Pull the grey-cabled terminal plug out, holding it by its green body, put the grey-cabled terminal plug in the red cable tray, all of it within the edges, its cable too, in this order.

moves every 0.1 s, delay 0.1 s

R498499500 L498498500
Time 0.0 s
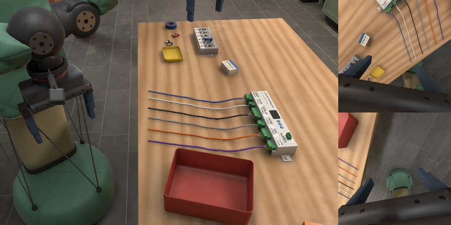C541 R444610364500600500423500437110e330575315 L527589468500600500423500437110e505544593

L499500499500499500500
L502502496500498500500
L506505491500495500500
L509509485500491500500
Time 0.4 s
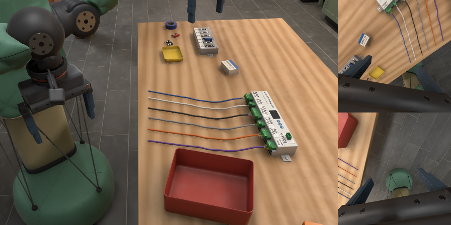C541 R444610364500600500423500437110e330575315 L528591466500600500425500434110e505543590

L514515478500488500500
L519519472500485499486
L522522468500482499500
L523523467499481499486
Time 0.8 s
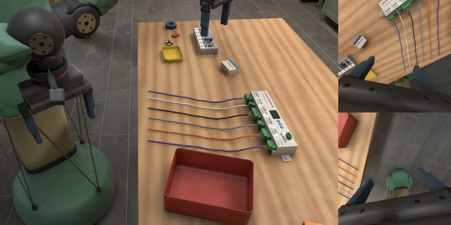C541 R444610364500600500423500437110e330575315 L538600453500600501444501417086e507534578

L523523467499482500500
L524523467499481500486
R499498501 L524523466500480499500
L524524465500481499486
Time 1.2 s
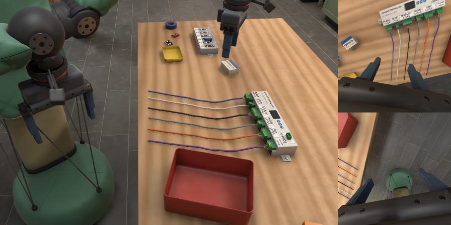C541 R444610364500600500423500437110e330574315 L547609441499600501465500406068e511528560

L523523465499482499500
L524524466499481499486e522512453
L524523467499481499500e523517455
L523525469499483500486e524523458
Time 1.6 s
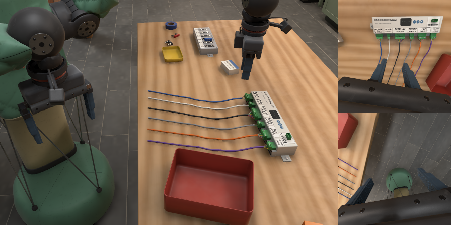C541 R444610364500600500423500437110e330574315 L559621425500600501495501400030e517530543

L520526471499485500500e522523460
L516526476499489499500e518520463
L513523481499493499500e515518469
L508520487500496499500e517523478
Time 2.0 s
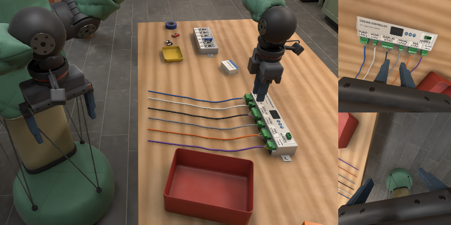C541 R444610364500600500423500437110e330574315 L566632416500600500508500400026e524537530

L505514492e515523486
L503509496e510515488
L501504498e505508488
Le503504490
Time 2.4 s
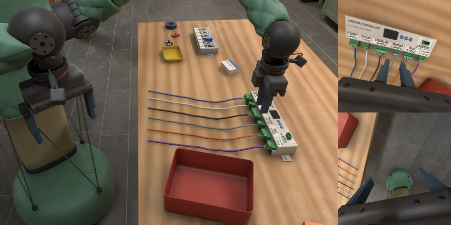C541 R444610365500600500423500437110e330574315 L568637414500600501510501400026e528543529

hold
hold
hold
hold
hold
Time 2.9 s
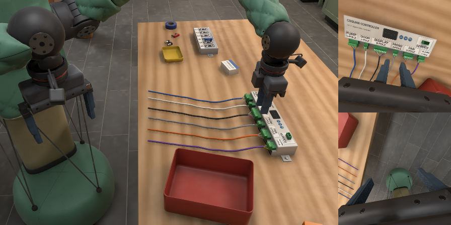C541 R444610364500600500423500437110e330574315 L568637413500600500510500400026e528543529

L498496501
L497496501
hold
hold
hold
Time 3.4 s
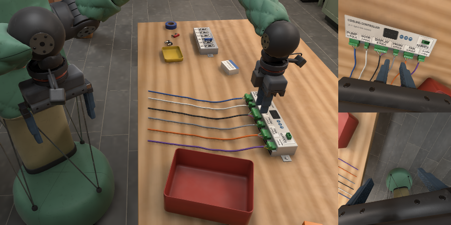C541 R444610364500600500423500437110e330574315 L567636414500600500510500400026e528543529

L499502500
L499506500
L499513501
L499518501500501500500
L499520501
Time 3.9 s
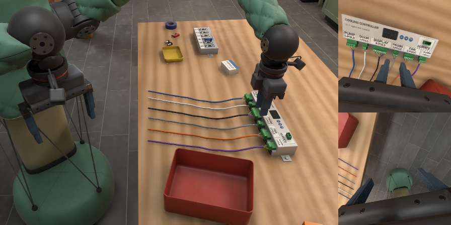C541 R444610364500600500423500437110e330574315 L567641414500600500509500400026e529544528

L499519500
L498517500
L498515501
L498512501
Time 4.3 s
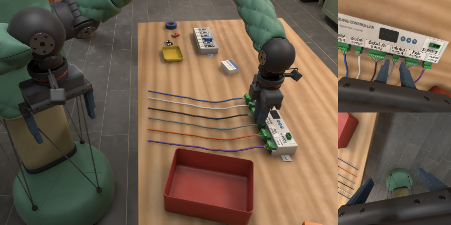C541 R444610364500600500423500437110e330574315 L567649414500600501509501400026e530547526

L499510500
L499507500
L499504500
hold
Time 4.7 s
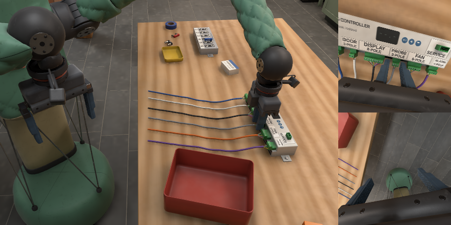C541 R444610364500600500423500437110e330574315 L568654414500600500509500400026e531549525

hold
L498498501499500500474
hold
hold
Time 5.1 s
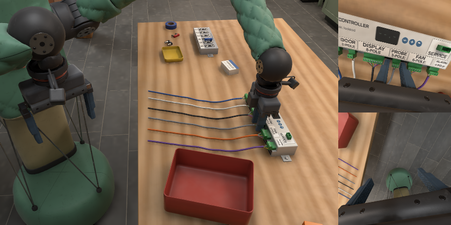C541 R444610364500600500423500437110e330574315 L567654413500600500509500400015e531549526

hold
L499498501
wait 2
L497498501
L495498501
L493498501
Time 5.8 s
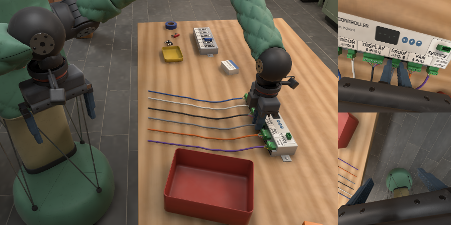C541 R444610364500600500423500437110e330574315 L567654413500600499509499400015e531549526

L491498501
L490498501
L489498500501500501500
L491498500
